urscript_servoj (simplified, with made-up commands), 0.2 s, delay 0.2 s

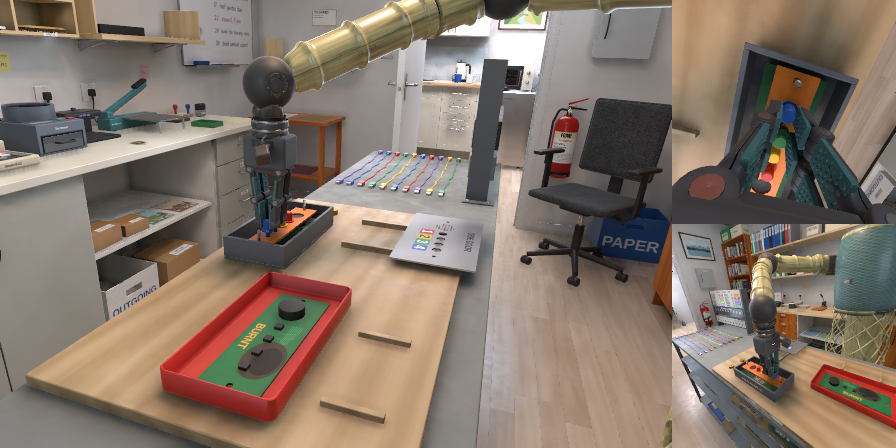R joints 92 9 65 75 99 67 -45, 820 108 88, 0 0 -100, 95 32 0, 15. Torso joints 744. Camera 235 671 367, 57 -74 -34, -78 -62 3
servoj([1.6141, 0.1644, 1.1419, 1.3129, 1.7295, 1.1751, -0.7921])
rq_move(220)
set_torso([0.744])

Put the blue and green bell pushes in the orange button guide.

servoj([1.6103, 0.1638, 1.1401, 1.3103, 1.7273, 1.1714, -0.7928])
rq_move(229)
